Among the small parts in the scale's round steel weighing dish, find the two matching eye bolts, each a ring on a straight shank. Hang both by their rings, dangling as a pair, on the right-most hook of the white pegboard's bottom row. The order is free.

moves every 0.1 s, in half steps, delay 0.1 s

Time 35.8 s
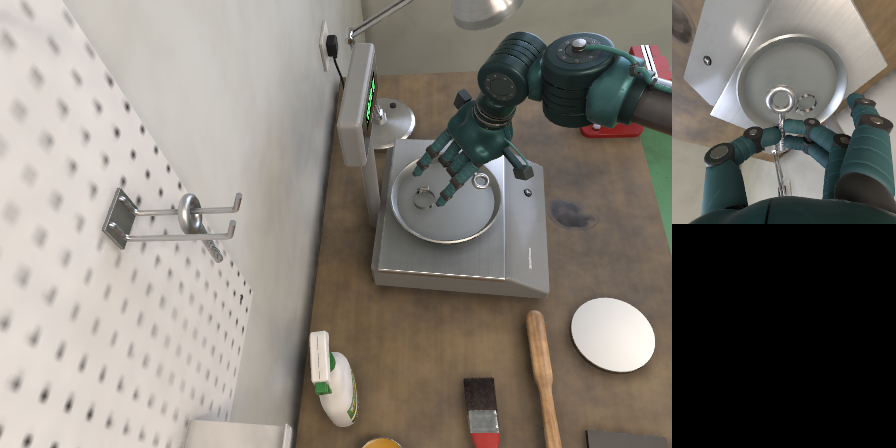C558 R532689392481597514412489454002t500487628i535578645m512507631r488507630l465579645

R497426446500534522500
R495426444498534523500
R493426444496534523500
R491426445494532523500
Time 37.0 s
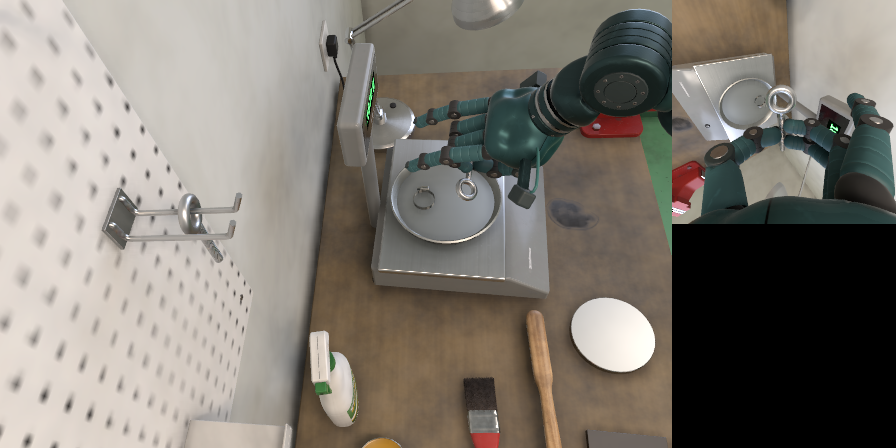C558 R525645358447581523420443519002t500487628i535578645m512507631r488507630l465579645

R480430442480524528500
R481432444478522528500
R477434445478520528500
R475434445476520526500
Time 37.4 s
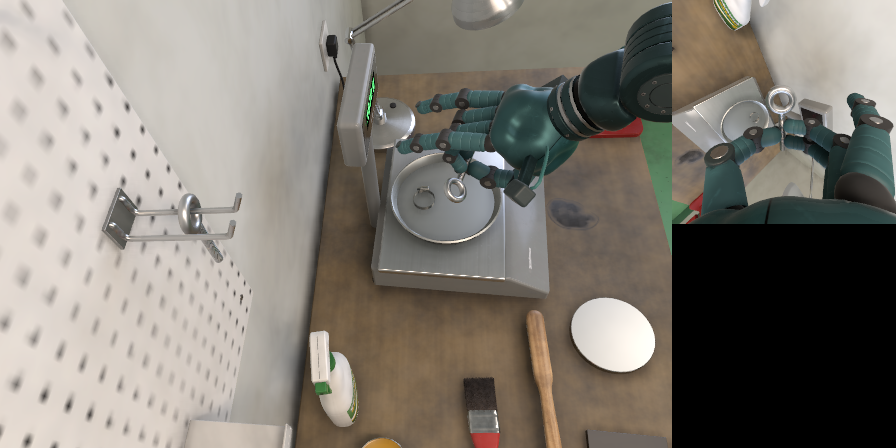C558 R521631347436574522437433540002t500487628i535578645m512507631r488507630l465579645

R475434445474520527500
R473436446472518527500
R473438446472516527500
R471438448472516525500
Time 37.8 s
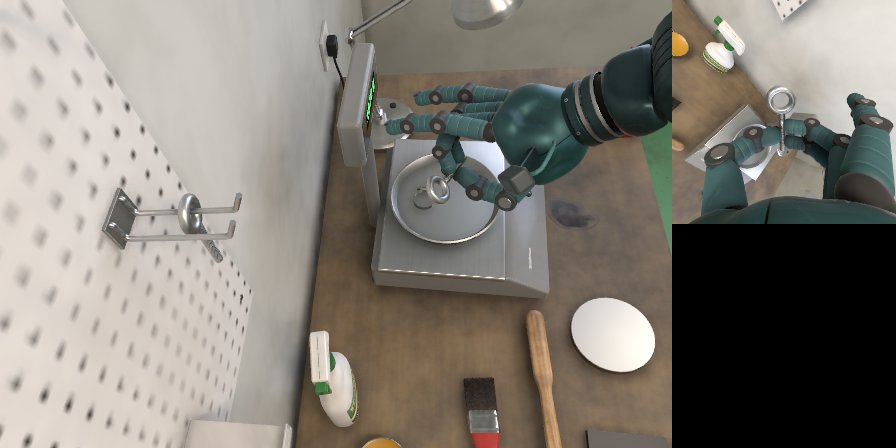C558 R515618336426565518456433560002t500487628i535578645m512507631r488507630l465579645

R471438446469516523500
R469440448469514523500
R468442451469512523500
R466444451467512524500
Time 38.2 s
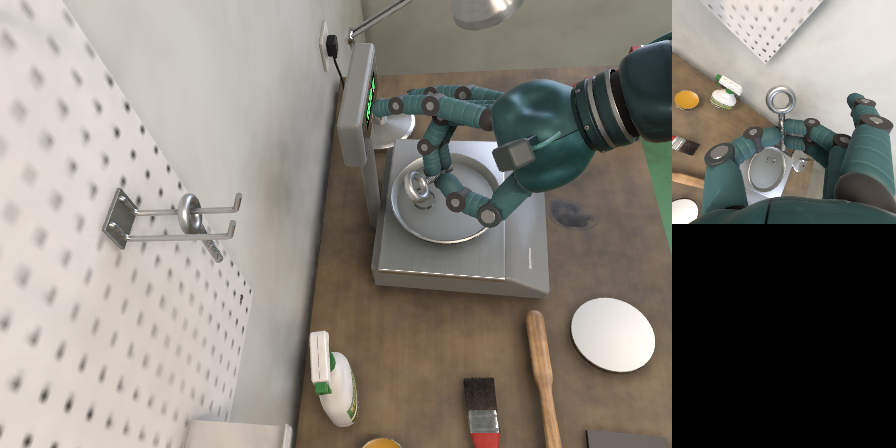C558 R509606326418556514473442577002t500487628i535578645m512507631r488507630l465579645

R464444451465512524500
R464444451465510522500
R460446452465510520500
R458448454465508520500
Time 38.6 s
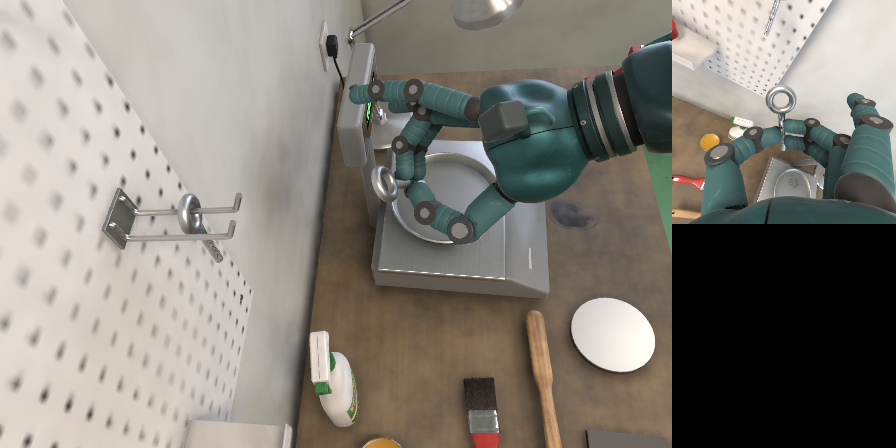C558 R502594316412546508487459590002t500487628i535578645m512507631r488507630l465579645

R454452455465508520500
R452452457465508520500
R452456457464506518500
R451460463466506516500
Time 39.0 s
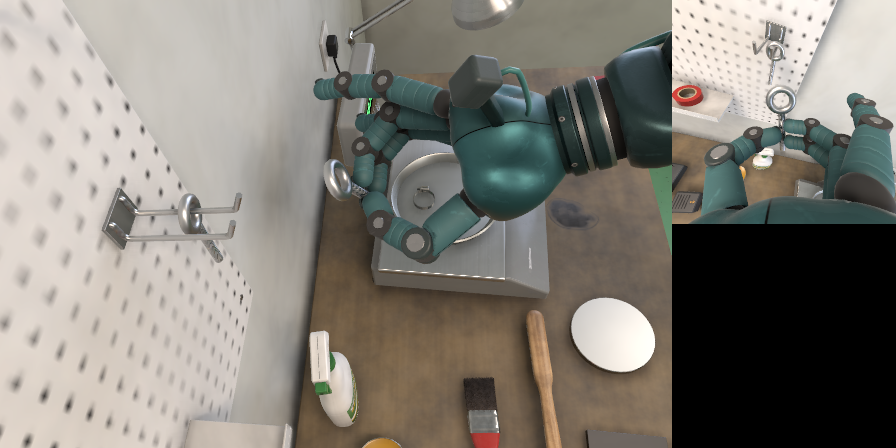C558 R492585307407536503496481598002t500487628i535578645m512507631r488507630l465579645

R455468471470504513500
R464478479478504512500
R476486488485502508500
R484492490491502506500
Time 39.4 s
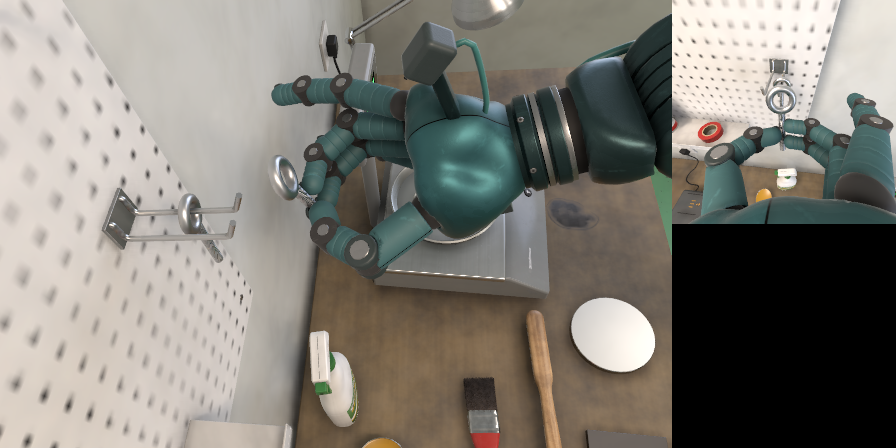C558 R485580302404529500500498600002t500487628i535578645m512507631r488507630l465579645

R489498496
Rr500496498l500499500
R500498500
hold
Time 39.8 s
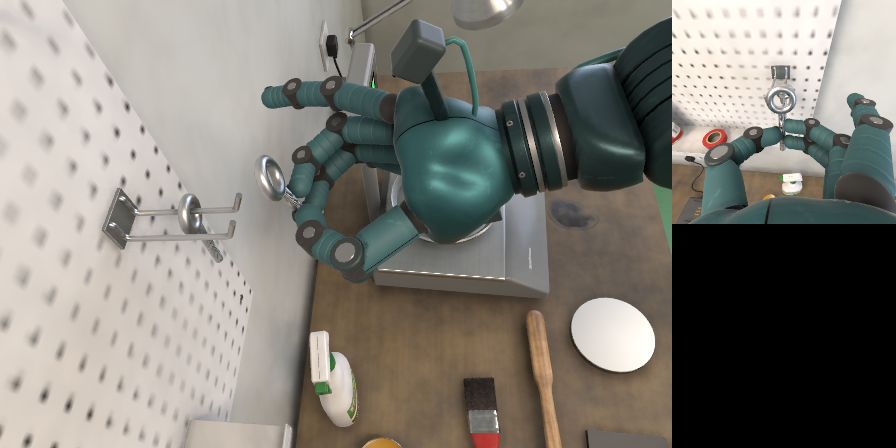C558 R484579302404528500500500600002t500487628i535578645m512507631r488507630l465578645

hold
hold
R496502501
R492506499
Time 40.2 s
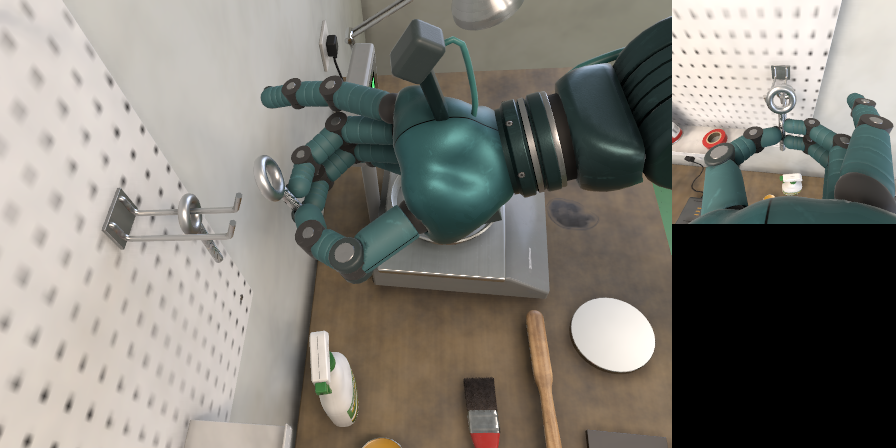C558 R483579302404528500500500600002t500487628i535578645m512507631r488507630l465578645

R486512500
R484516499
R480516499
R482512499500500502500
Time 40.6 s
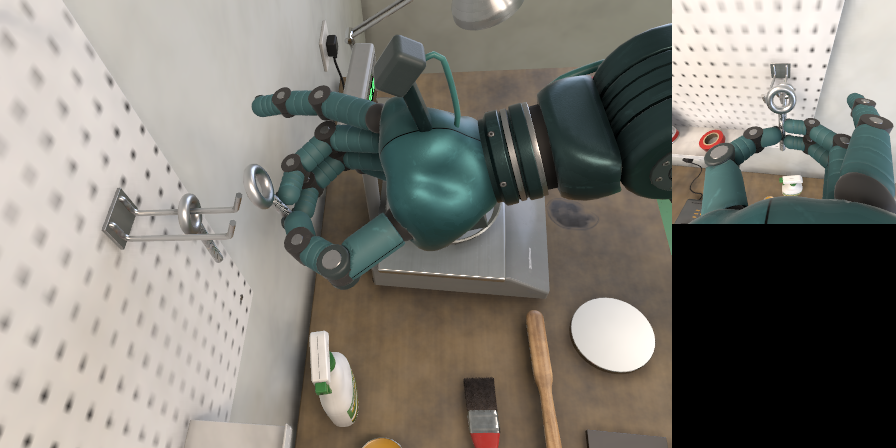C558 R480582302404528500500500600002t500487628i535578645m512507631r488507630l465578645

R484510501
R488508500
R488510500
R490510500
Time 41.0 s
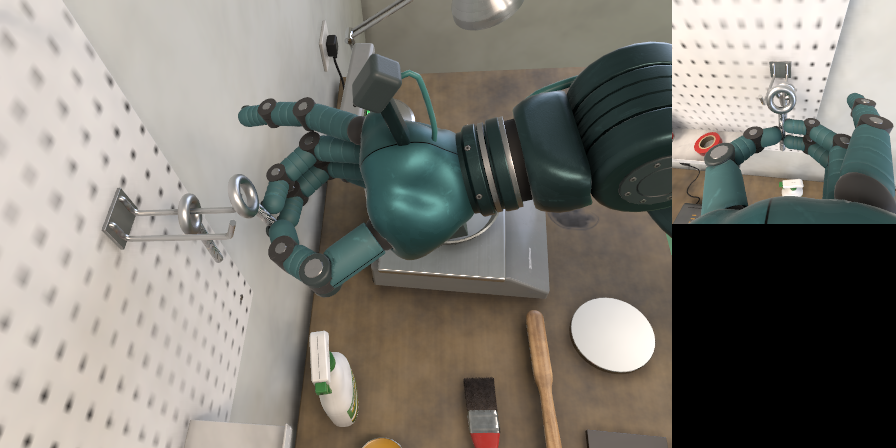C558 R477584302404527500500500600002t500487628i535578645m512507631r488507630l465578645

R490512502
R490514502
R490512502
R490508502
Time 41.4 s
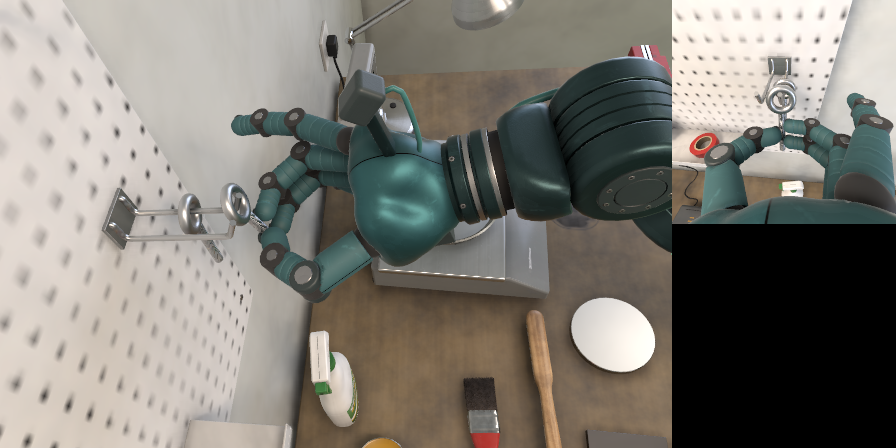C558 R475586302404527500500500600002t500487628i535578645m512507631r488507630l465578645

R488508502498500502500
R486506500499500504500
R486504500500500510500
R484506501501500516500
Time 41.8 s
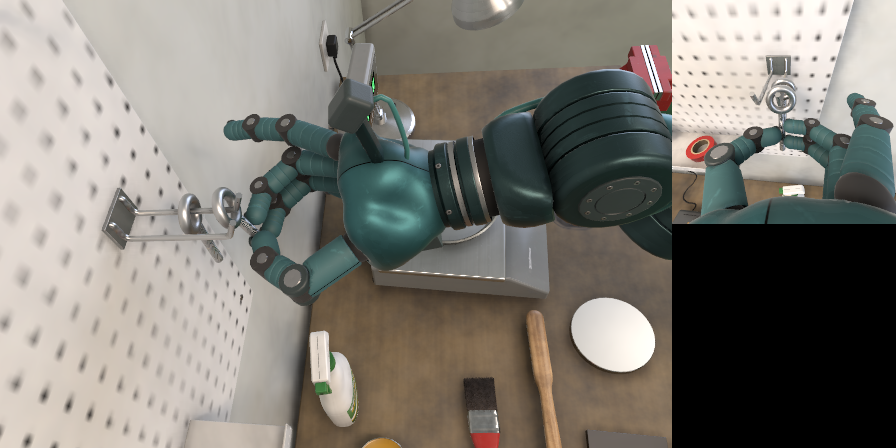C558 R472588302403524500500500600002t500487628i535578645m512507631r488507630l465578645

R486506502501500520500
R484508501499500520500
R486506500499500518500
R490504500500500512500
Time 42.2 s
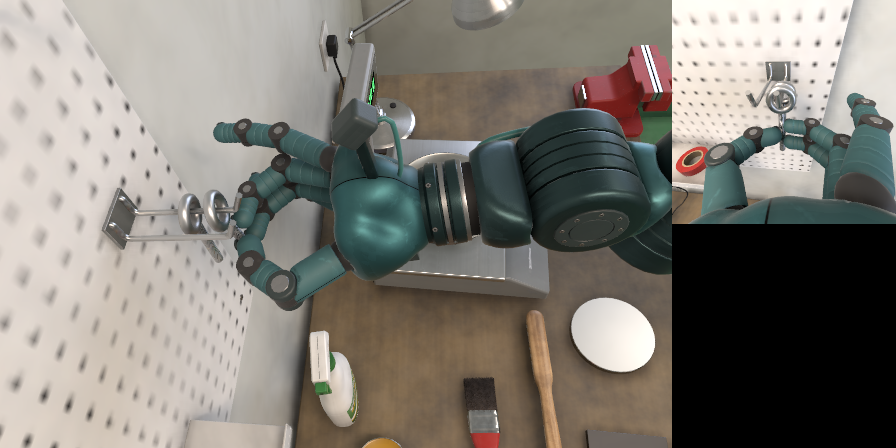C558 R470589302401511500500500600002t500487628i535578645m512507631r488507630l465578645

R494504501
hold
hold
hold
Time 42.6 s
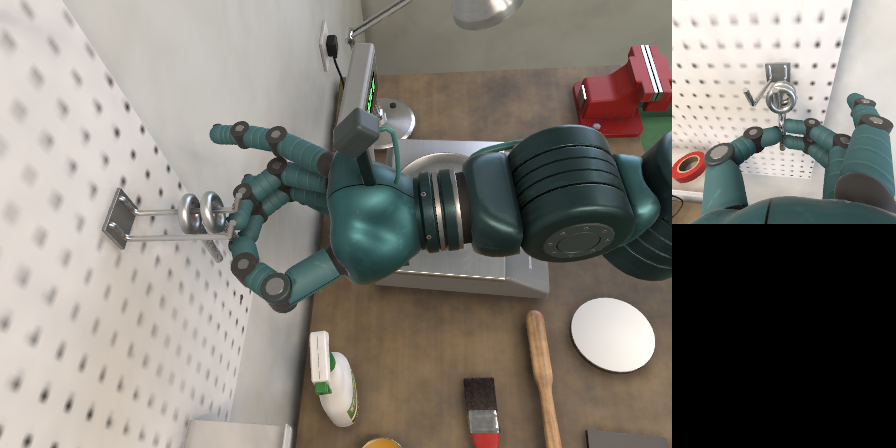C558 R469589302400509500500500600002t500487628i535578645m512507631r488507630l465578645

Rt500502499m500499499r500498498
Rt500501500m500499500r500499500
Rt500499500m500501500r500501500
hold
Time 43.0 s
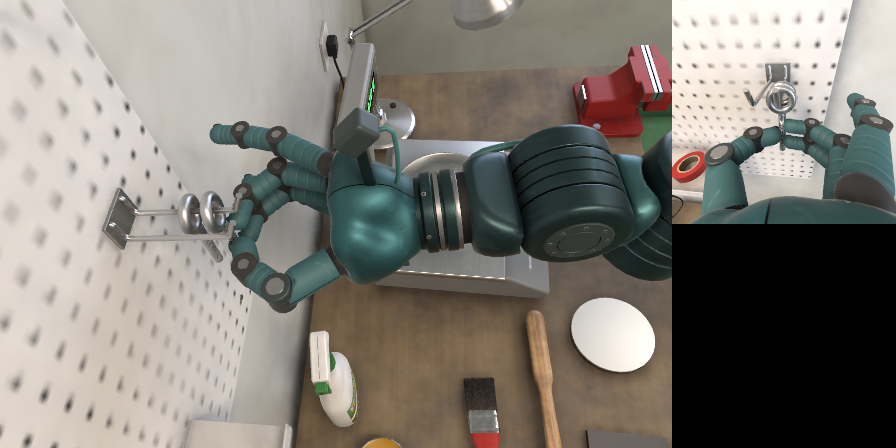C558 R469589302400509500500500600002t500487629i535578645m512507631r488507630l465578645

Rt500498500m500502500r500502500
Rt500496500i500508496m500505500r500505500l500508496
Rt500493500i500516491m500508500r500508500l500516491
Rt500491500i500517490m500511500r500510500l500517490
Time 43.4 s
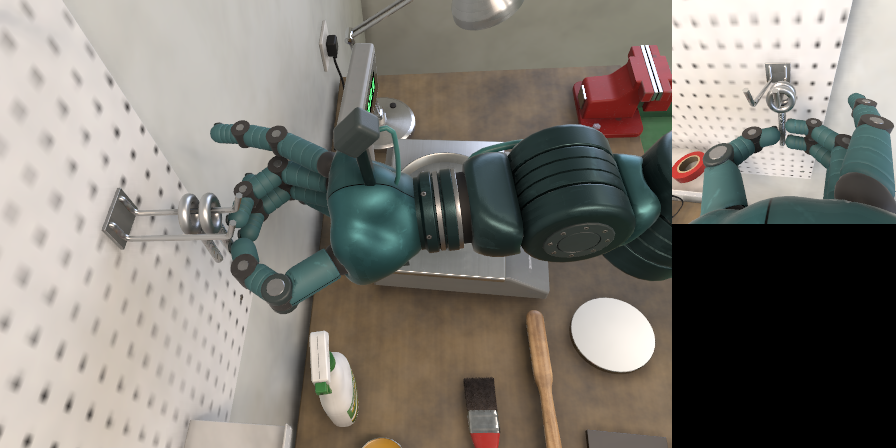C558 R469589302400509500500500600009t500485629i535584642m512511631r488511630l465584642

Rt500489501i500516490m500512500r500511500l500516489
Rt500492501i500510492
Rt500495500i500507494m500505500l500508494
hold
